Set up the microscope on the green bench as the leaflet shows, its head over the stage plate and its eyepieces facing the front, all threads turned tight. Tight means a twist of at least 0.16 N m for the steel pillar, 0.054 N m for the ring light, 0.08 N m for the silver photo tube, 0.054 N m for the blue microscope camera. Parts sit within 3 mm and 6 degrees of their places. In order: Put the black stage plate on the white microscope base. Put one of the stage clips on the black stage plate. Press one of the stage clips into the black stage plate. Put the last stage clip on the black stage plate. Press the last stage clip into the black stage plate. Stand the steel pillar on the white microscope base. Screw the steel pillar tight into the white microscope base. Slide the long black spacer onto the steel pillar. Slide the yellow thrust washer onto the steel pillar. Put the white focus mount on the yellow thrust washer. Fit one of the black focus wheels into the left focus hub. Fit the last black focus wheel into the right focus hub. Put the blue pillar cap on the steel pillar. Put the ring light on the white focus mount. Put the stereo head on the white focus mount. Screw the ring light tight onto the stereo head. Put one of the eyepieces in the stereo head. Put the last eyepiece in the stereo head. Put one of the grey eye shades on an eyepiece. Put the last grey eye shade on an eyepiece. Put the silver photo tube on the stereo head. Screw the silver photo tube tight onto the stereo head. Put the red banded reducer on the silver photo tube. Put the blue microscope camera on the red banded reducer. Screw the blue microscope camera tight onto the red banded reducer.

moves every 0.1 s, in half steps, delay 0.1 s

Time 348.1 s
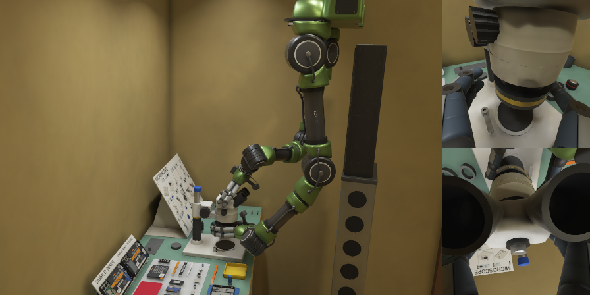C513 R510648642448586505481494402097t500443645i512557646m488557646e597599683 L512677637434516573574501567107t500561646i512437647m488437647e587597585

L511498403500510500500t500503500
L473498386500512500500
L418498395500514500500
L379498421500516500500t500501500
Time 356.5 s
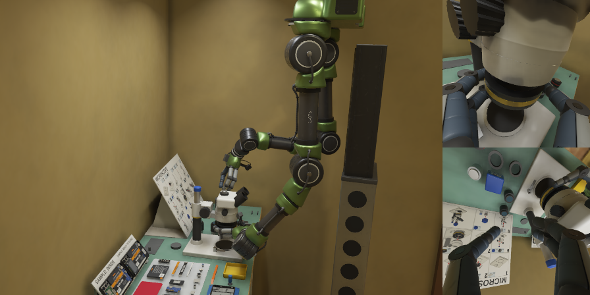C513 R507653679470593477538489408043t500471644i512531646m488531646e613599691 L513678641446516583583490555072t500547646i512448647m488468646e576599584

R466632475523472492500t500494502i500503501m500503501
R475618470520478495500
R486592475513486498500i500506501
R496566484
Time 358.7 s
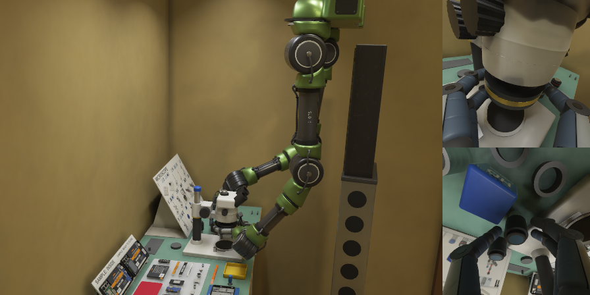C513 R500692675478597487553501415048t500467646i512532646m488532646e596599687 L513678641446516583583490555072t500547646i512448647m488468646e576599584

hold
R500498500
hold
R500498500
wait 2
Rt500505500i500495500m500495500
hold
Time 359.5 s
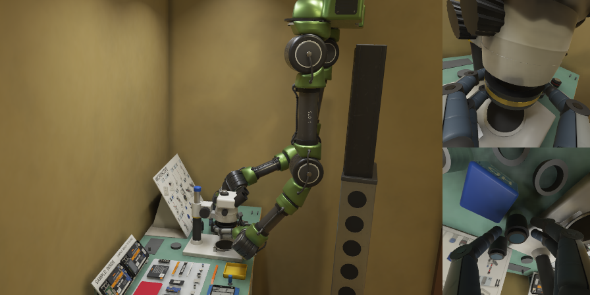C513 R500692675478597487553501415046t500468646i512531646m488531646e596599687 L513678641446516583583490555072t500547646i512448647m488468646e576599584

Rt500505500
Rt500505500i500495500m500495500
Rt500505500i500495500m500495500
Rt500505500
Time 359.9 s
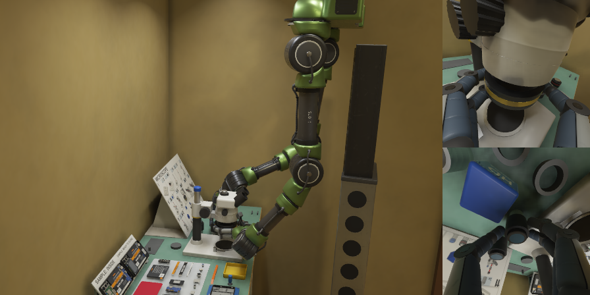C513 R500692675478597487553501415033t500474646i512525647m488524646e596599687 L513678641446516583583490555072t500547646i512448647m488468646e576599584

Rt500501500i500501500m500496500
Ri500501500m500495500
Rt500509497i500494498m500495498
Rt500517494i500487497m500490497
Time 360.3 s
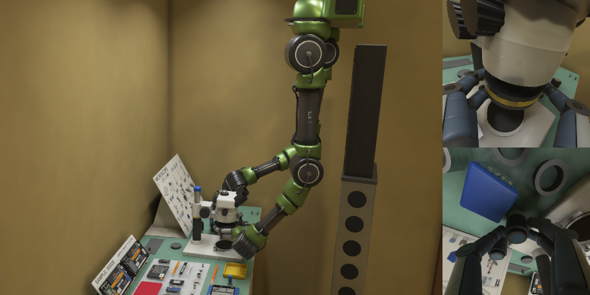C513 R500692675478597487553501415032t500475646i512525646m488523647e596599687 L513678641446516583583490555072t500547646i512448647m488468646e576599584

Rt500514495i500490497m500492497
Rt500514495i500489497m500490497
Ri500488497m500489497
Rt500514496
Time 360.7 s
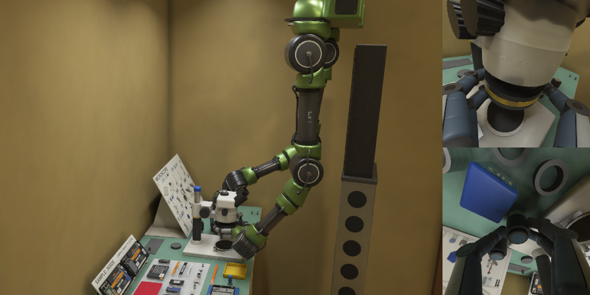C513 R500692675478597487553501415029t500477645i512524646m488523646e596599687 L513678641446516583583490555072t500547646i512448647m488468646e576599584

R502488501i500487496m500488496
R502470501t500515495
R509444498499496502500
R523424494501490504500
R551412490506480508500t500516495i500486496m500487496
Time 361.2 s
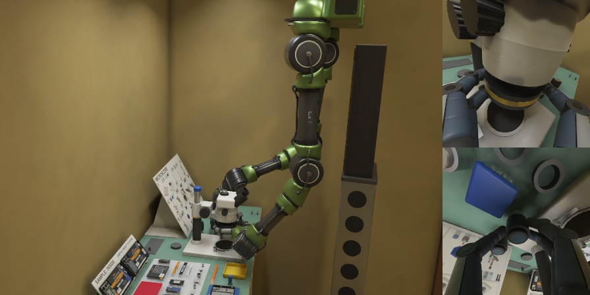C513 R500687675478597487554501416029t500477645i512524646m488523646e601599688 L513678641446516583583490555072t500547646i512448647m488468646e576599584

R582408482513466514500t500518493i500484495m500485495
R609408476518456518500t500520493i500483495m500484495
R622408467524448519500
R624410459527444520500
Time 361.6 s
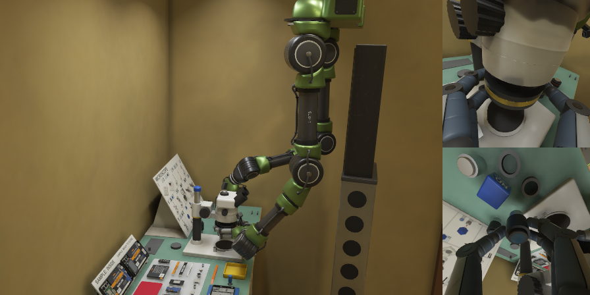C513 R516670671472595490571514431029t500478645i512524646m488523646e621597697 L513678641446516583583490555072t500547646i512448647m488468646e576599584

R623412450532442520500
R619414443534438518500
R615414435536436519500
R604416428539434517500
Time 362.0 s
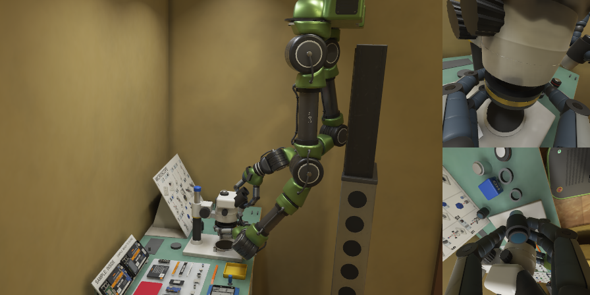C513 R534656663465593497586531459029t500478645i512524646m488523646e631591717 L513678641446516583583490555072t500547646i512448647m488468646e576599584

R590418420541432518500
R569420412539430517500
R546424407539428516500
R520430404537426515500
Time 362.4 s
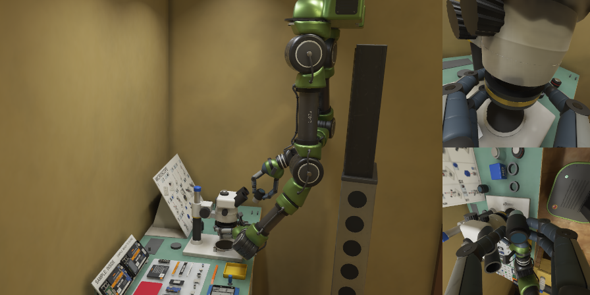C513 R548642650455589502589545503029t500478645i512524646m488523646e617589729 L513678641446516583583490556071t500547646i512448647m488468646e576599584

R494434405537426515500
R472442411535428514500
R455450420532432513500
R447468439524446511500
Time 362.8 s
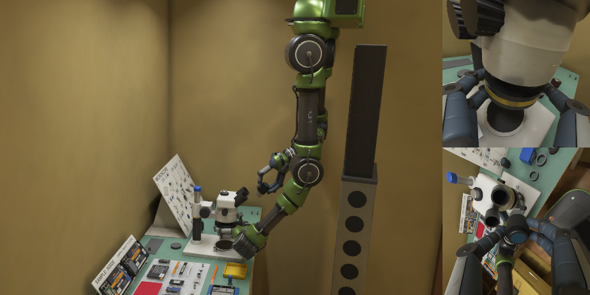C513 R546632635448585501575546549029t500478645i512524646m488523646e615592724 L513678641446516583583490556071t500547646i512448647m488468646e576599584

R449494467514466508500
R462510487
R480514498
hold
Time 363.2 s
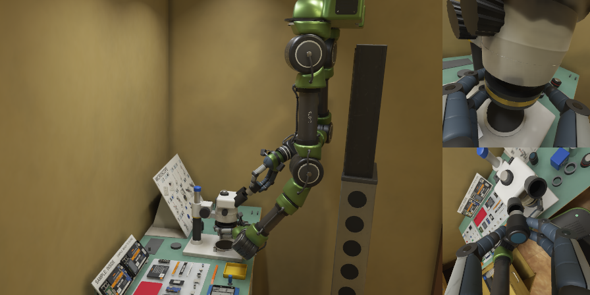C513 R537631628444583497561544566029t500478645i512524646m488523646e618593719 L513678641446516583583490555072t500547646i512448647m488468646e576599584

hold
hold
hold
Rt500519493i500482494m500483494
hold
R502500499
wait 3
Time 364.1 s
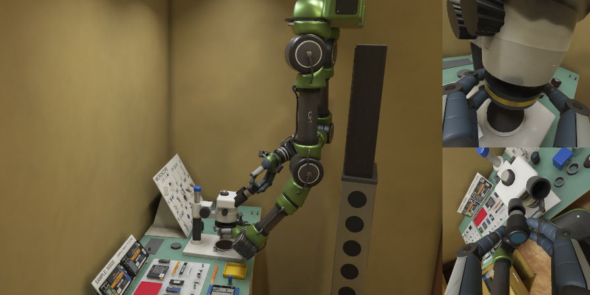C513 R537631628444583497561544566029t500478645i512524646m488523646e618593719 L513678641446516583583490555072t500547646i512448647m488468646e576599584

R504500501499498502500
R503502503
R503502505499498504500
R501502504499498504500
R501502504498498506500
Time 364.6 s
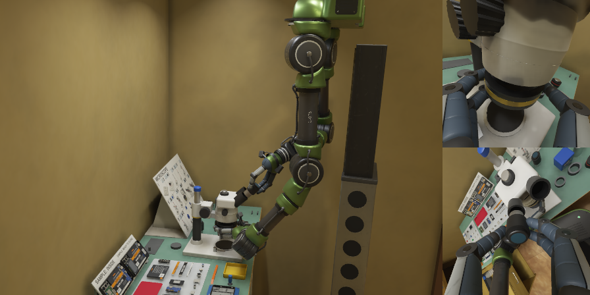C513 R537632629443582496560545566029t500478645i512524646m488523646e619593720 L513678641446516583583490555072t500547646i512448647m488468646e576599584

R501502504
R501502504
R498504501
R493508502
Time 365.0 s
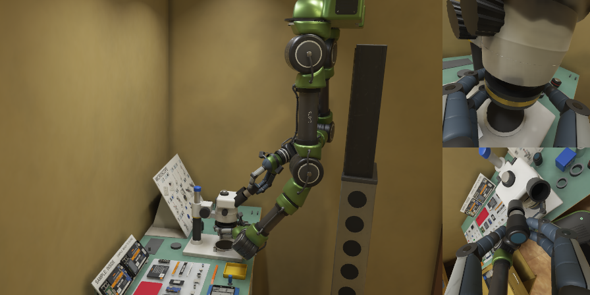C513 R537632630441581495559546566029t500478645i512524646m488523646e620592721 L513678641446516583583490555071t500547646i512448647m488468646e576599584

R487512500
R485516502
R483518501
R485516502
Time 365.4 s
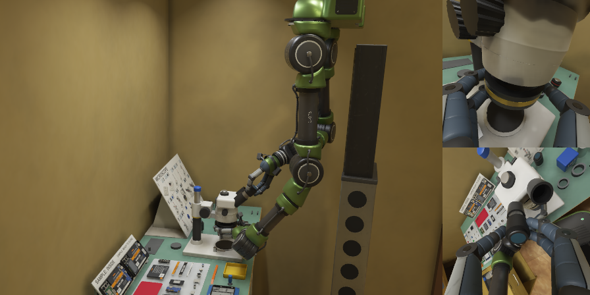C513 R534635630441581495559546566029t500478645i512524646m488523646e621593719 L513678641446516583583490555072t500547646i512448647m488468646e576599584

R485514502
R491510502
hold
Rt500518494
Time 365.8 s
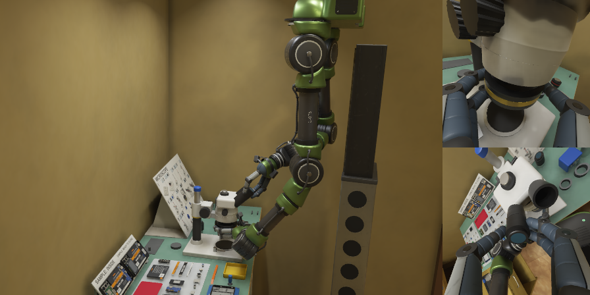C513 R532637630441581495558547566029t500477645i512524646m488523646e621593717 L513678641446516583583490556071t500546646i512448647m488468646e576599584

L502498501
R500500500
hold
Rt500509497i500491497m500491497
Rt500499500i500499500m500499500
Rt500498500i500501500m500501500
Rt500498500i500503500m500503500
Rt500497500i500504500m500504500
Rt500493500i500507500m500507500
Ri500505500m500506500
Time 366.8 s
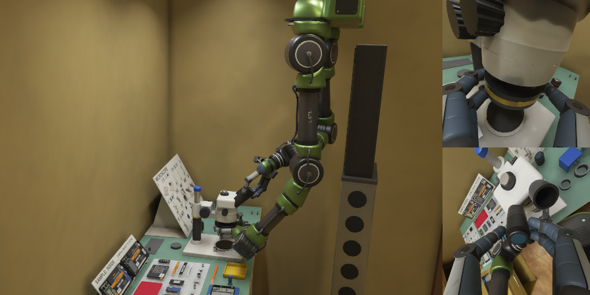C513 R532637630441581495559546566039t500472645i512529646m488528646e621593717 L513678641446516583583490556071t500546646i512448647m488468646e576599584

hold
Rt500498500
hold
R511492499
R524478497
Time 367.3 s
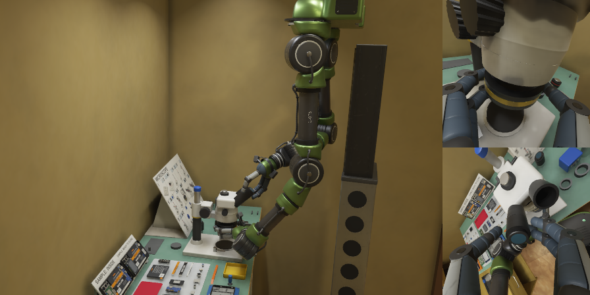C513 R533636630441581495559546566047t500468645i512532646m488532646e621593717 L513678641446516583583490556071t500546646i512448647m488468646e576599584

R528458512499506496500
R520438539497516489500
R491438572494530479500
R456450600490544470500
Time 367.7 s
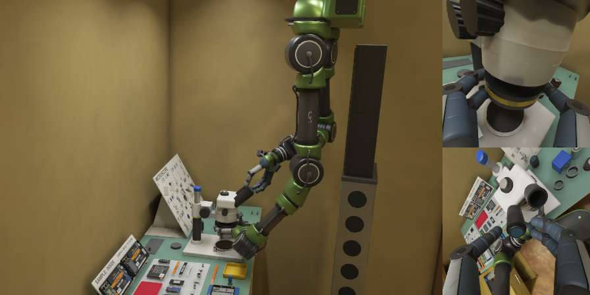C513 R535627638447585499569543559047t500468645i512532646m488532646e623592720 L513678641446516583583490556071t500546646i512448647m488468646e576599584

R426480612487554465500
R405510612487558465500
R396542601487560467500
R391568587488560469500
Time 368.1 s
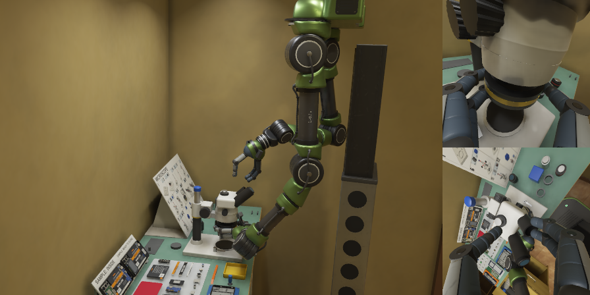C513 R520630656467594505591530529047t500468645i512532646m488532646e627595706 L513678641446516583582490556071t500546646i512448647m488468646e576599584

R393588575487558473500
R396602564488558476500
R402614557488556478500
R406620550489556480500
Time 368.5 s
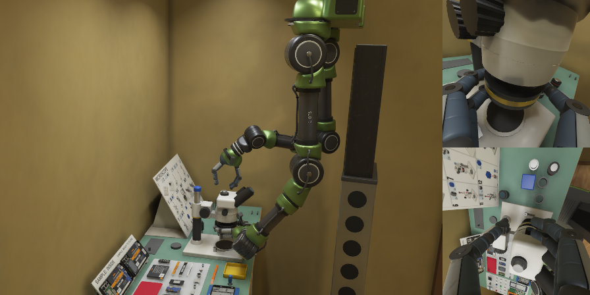C513 R505644666482598506598518499047t500468645i512532646m488532646e613599693 L513678641446516583583490556071t500546646i512448647m488468646e577599584

R410624545489554480500
R412626543490554483500
R420624539490550485500
R430620534491544487500
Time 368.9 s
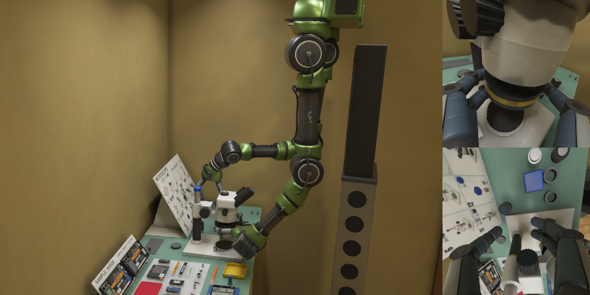C513 R490666673495600503594506468047t500468645i512532646m488532646e592599686 L513678641446516583583490556071t500546646i512448647m488468646e577599584

R448604527495534490500
R470582516497520495500
R488554507499510498500
R499528502
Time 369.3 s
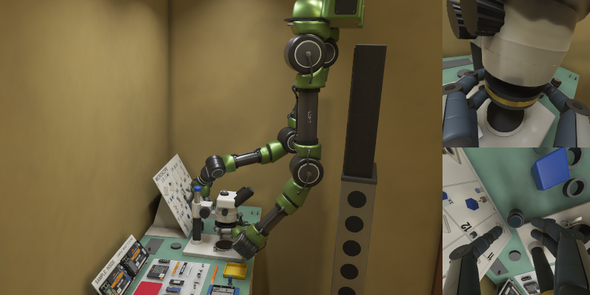C513 R483682677501600500588500453047t500468645i512532646m488532646e578596684 L513678641446516583583490555072t500547646i512448647m488468646e577599584

hold
hold
hold
R502518499
R502538499
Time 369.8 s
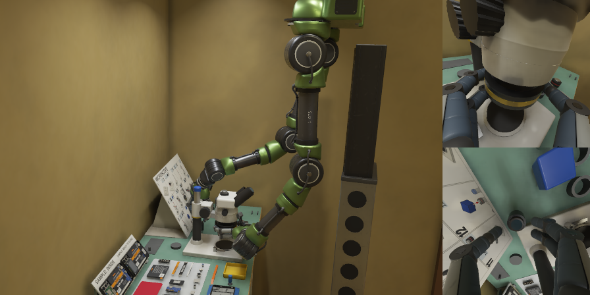C513 R483683677500600501588500453047t500468645i512532646m488532646e577595684 L513678641446516583583490555072t500546646i512448647m488468646e577599584

R502552499
R502548501
R502532501499500502500
R502516501
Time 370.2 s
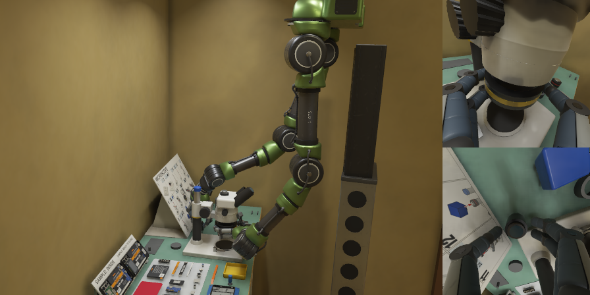C513 R483691677501600501588500453047t500468645i512532646m488532646e573594683 L513678641446516583583490555072t500547646i512448647m488468646e577599584

hold
hold
hold
hold
hold
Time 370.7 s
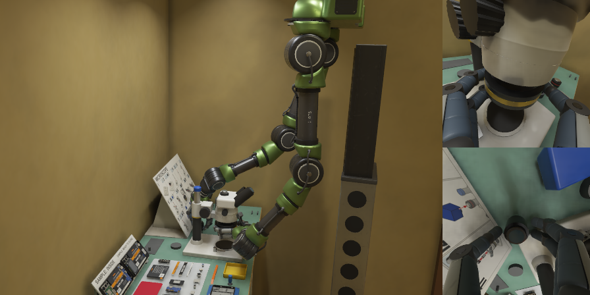C513 R483692677500600500588500453047t500468645i512532646m488532646e572594683 L513678641446516583583490555071t500547646i512448647m488469645e577599584

R502498501
hold
Lt500486499i500523499m500502499
hold
R502498501
hold
hold
Rt500504500i500495500m500495500
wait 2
Rt500504500i500495500m500496500
Ri500495500m500496500
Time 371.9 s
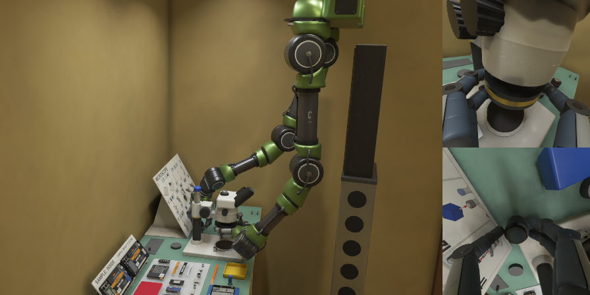C513 R483692677500600500588500453038t500472645i512527646m488527646e572594683 L513678641446516583583490556071t500547646i512448647m488469645e577599584

Rt500504500m500496500
Rt500504500i500496500m500496500
Rt500499500i500501500m500496500
Rt500503499i500497499m500498499
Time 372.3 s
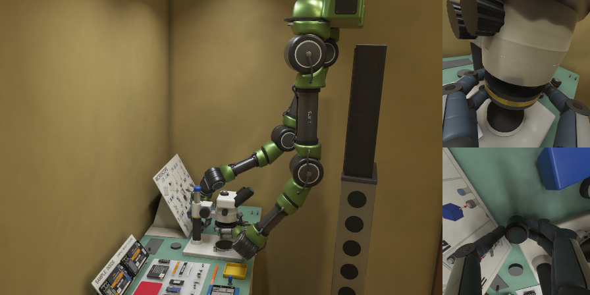C513 R483692677500600500588500453033t500473645i512524647m488523647e572594683 L513678641446516583583490556071t500547646i512448647m488469645e577599584

Rt500511497i500491498m500492498
Rt500519494i500486496m500487496
Rt500514496i500489497m500490497
Rt500514496i500488497m500488497
